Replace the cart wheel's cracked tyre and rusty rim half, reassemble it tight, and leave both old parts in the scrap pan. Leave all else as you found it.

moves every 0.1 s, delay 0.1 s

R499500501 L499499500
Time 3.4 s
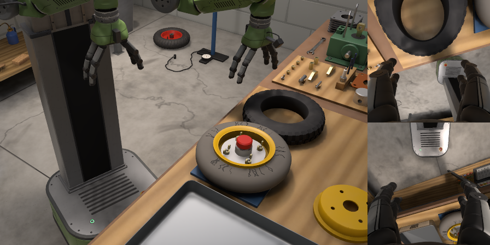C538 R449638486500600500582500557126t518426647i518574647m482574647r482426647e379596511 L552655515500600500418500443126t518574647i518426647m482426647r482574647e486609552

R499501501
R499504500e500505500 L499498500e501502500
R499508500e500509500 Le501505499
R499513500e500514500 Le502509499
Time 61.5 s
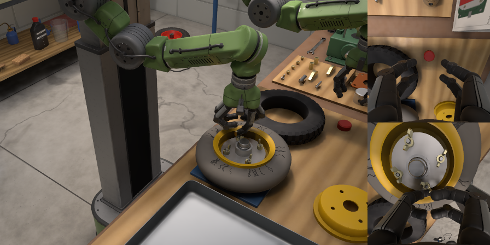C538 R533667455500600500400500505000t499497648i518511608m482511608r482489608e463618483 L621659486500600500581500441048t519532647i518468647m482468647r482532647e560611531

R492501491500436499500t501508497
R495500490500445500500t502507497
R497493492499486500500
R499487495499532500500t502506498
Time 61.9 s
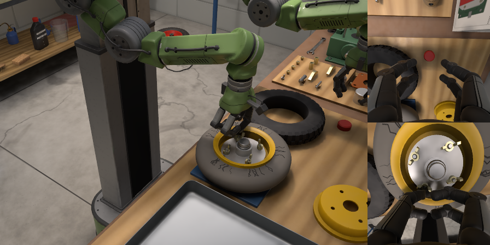C538 R531667452500600501427500432000t500500647i518511608m482511608r482489608e461614483 L621659486500600500581500441048t519532647i518468647m482468647r482532647e560611531

R503488497499558500500
R506494499500564500500t501500500
R507498500500564500500t499496501
R507499500500564500500t499495502
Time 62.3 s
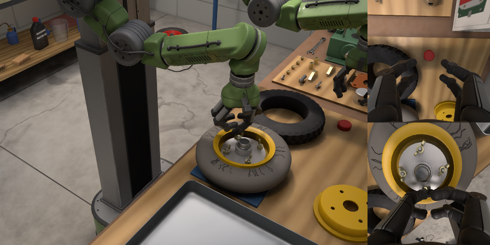C538 R532664451500600500400500502000t501505645i518511608m482511608r482489608e463615482 L621659485500600500580500441048t519532647i518468647m482468647r482532647e560611531

R507499499500564501500
R507499499500563501500
R507500499500564500500
R506502499500564500500
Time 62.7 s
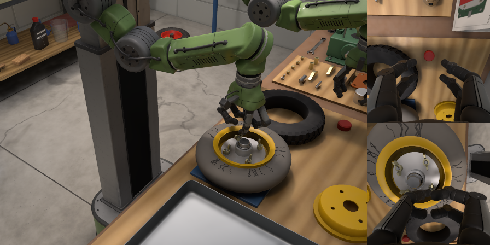C538 R536663450499600500439500580000t500500647i518511608m482511608r482489608e467619481 L621659486500600500581500441048t519532647i518468647m482468647r482532647e560611531

R504507500500563500500
R501511501500555500500
R499509505500514500500
R499503509500468499500
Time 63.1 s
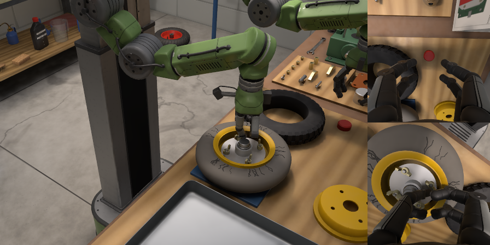C538 R537667450500600500515500599000t500500647i518511608m482511608r482489608e469624480 L621659486500600500581500441048t519532647i518468647m482468647r482532647e560611531

R497500511500442499500
R494500509500437500500
R491500507500436500500
R490500506500436500500t501504498
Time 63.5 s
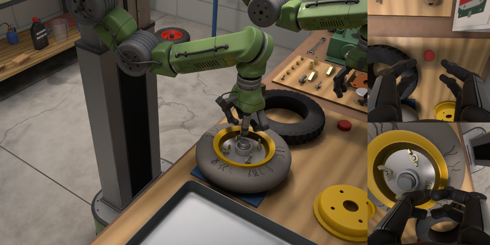C538 R536667454500600500441500581000t500497648i518511608m482511608r482489608e467623481 L621659486500600500581500441048t519532647i518468647m482468647r482532647e560611531

R488500503500436500500
R488500499500437500500t501506498
R489500496500437500500
R490500493500437500500t501507498
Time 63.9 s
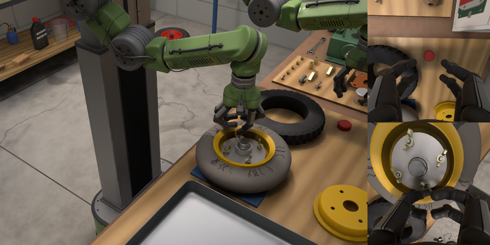C538 R533667454500600500400500505000t499497648i518511608m482511608r482489608e463619483 L621659486500600500581500441048t519532647i518468647m482468647r482532647e560611531

R492500491500436500500t501507497
R495499490500444500500t502508497
R497494492500486500500
R499488495499532500500
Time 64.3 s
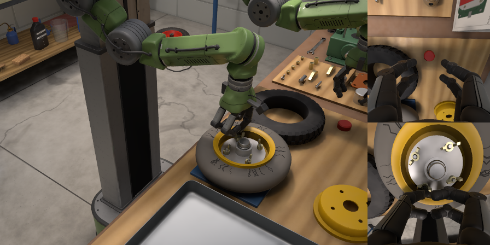C538 R531667452499600501427500432000t500499647i518511608m482511608r482489608e461615483 L621659486500600500581500441048t519532647i518468647m482468647r482532647e560611531

R503488497499558500500
R506493499500564500500
R507498500500564500500t499497501
R507499500500564500500t499496502
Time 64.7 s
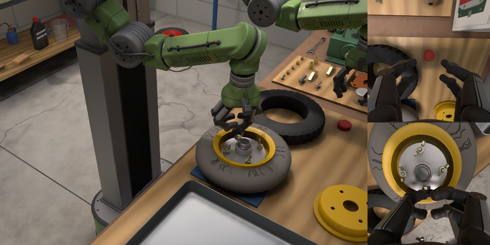C538 R532663451500600500400500503000t501505645i518511608m482511608r482489608e463617482 L621659485500600500580500441048t519532647i518468647m482468647r482532647e560611531

R507499500500564501500t499496502
R507500499500564501500
R507500499500563500500t500499500
R506502499500563500500
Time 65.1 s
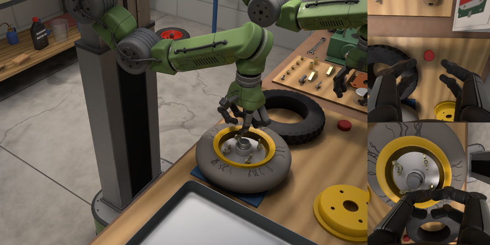C538 R536663450500600500440500580000t500501647i518511608m482511608r482489608e467621481 L621659486500600500581500441048t519532647i518468647m482468647r482532647e560611531

R504507499500563500500
R501512501500555500500
R499509505500514500500
R498503509500468500500
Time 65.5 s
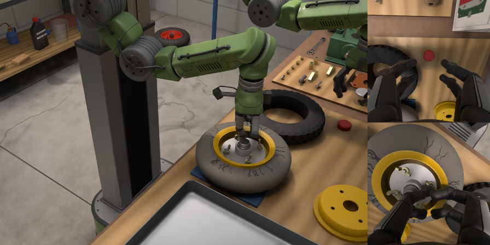C538 R537667450500600500514500599000t500500647i518511608m482511608r482489608e469625480 L621659486500600500581500441048t519532647i518468647m482468647r482532647e560611531

R497500511500442500500
R494500510500437500500
R492500508500437500500
R490500505500436500500
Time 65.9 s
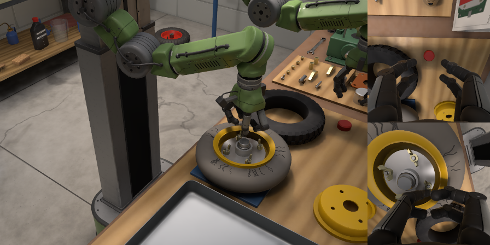C538 R536667454500600500441500581000t500497648i518511608m482511608r482489608e467624481 L621659486500600500581500441048t519532647i518468647m482468647r482532647e560611531

R488500503501436500500t501504499
R488500500501436500500t501505498e490488503 Le501500499
R489500496500436499500t501506498
R490501493500436499500t501507498
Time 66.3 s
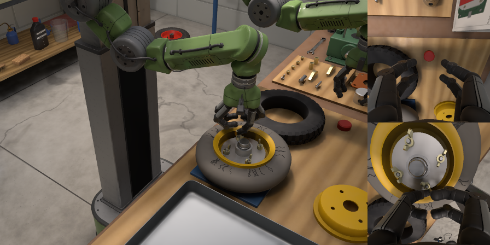C538 R533667455500600500400500505000t499496648i518511608m482511608r482489608e463620483 L621659486500600500581500441048t519532647i518468647m482468647r482532647e560611531

R492500491500436500500t501508498
R494499490499445500500
R497494492499486500500t502507497
R499489495500532500500
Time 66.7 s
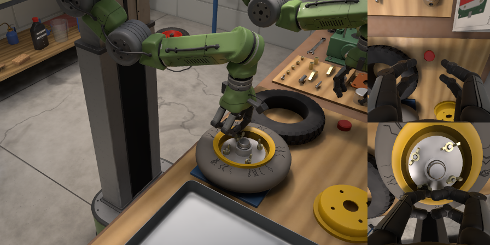C538 R531666452500600500427500432000t499499647i518511608m482511608r482489608e461616483 L621659486500600500581500441048t519532647i518468647m482468647r482532647e560611531

R503488497500558500500
R505493499500564500500t501501500
R507498500500564501500t499497502
R507499500500559501500t499495502
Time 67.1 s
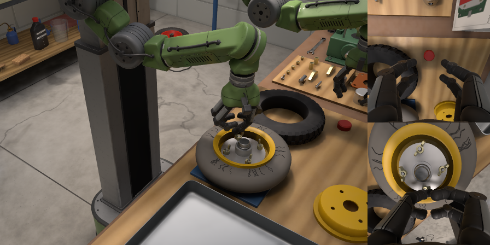C538 R532663451500600500400500502000t501505645i518511608m482511608r482489608e463617482 L621659485500600500580500441048t519532647i518468647m482468647r482532647e560611531

R504499500500539500500
R501499500500516500500
R499500501500503500500
hold
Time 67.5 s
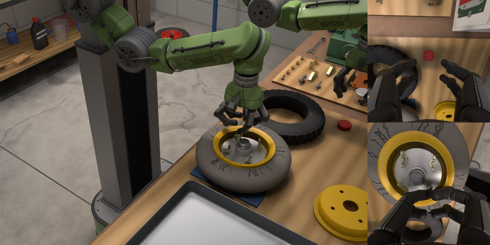C538 R534663450500600500412500547000t500500647i518511608m482511608r482489608e466620481 L621659486500600500580500441048t519532647i518468647m482468647r482532647e560611531

hold
R502499500500525500500
R506499499500550500500
R508500498500562500500
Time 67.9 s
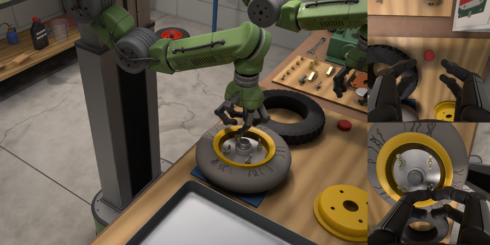C538 R535663451500600500424500565000t500500647i518511608m482511608r482489608e466620481 L621659486500600500581500441048t519532647i518468647m482468647r482532647e560611531

R507502499500563500500
R503507500500563500500
R500511501500556500500
R499509504500517500500
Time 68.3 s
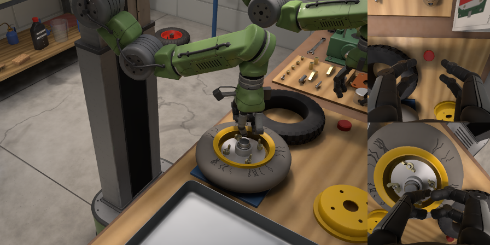C538 R537665450500600500501500600000t500500647i518511608m482511608r482489608e469625480 L621659486500600500581500441048t519532647i518468647m482468647r482532647e560611531

R499503508500474500500
R498500510500449500500
R496500509500443500500
R493500508500443500500
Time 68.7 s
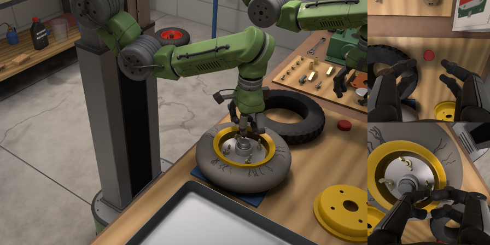C538 R537667453500600500468500595000t500497648i518511608m482511608r482489608e468625481 L621659486500600500580500441048t519532647i518468647m482468647r482532647e560611531

R491500506500443500500t500504499
R491500504500444500500
R491499501500444500500
R491499499500444499500t501500500
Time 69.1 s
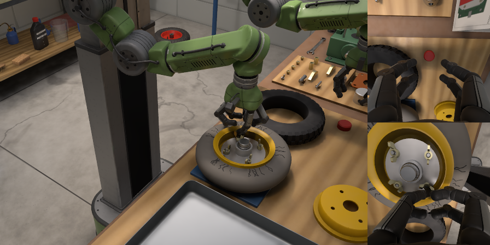C538 R534667455500600500410500543000t500501647i518511608m482511608r482489608e465623482 L621659486500600500581500441048t519532647i518468647m482468647r482532647e560611531

R492499497500448499500
R495500498500466500500t500499500
R497500499500486500500
hold
